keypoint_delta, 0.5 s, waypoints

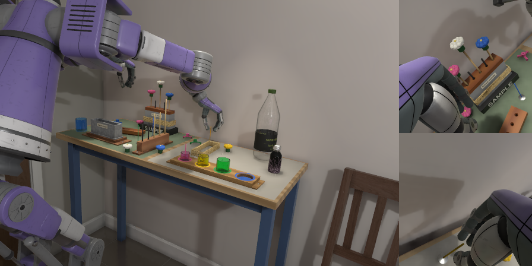R 77 350 1326, 0 100 0, 100 0 3, 16, tips 15 31 124, 21 62 125, 4 62 125, -12 63 122. L -305 193 1364, 0 100 0, -72 0 -69, 16, tips 15 -31 124, 21 -62 126, 4 -63 125, -12 -63 122. Base. Camera 418, 2 27 96, 100 -7 0

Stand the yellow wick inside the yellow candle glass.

R500500500515500501484500500t500507500i500491500m500491500r500489500 L500500500497499497503499503t500500500i500500500m500500500r500500500 B500500500
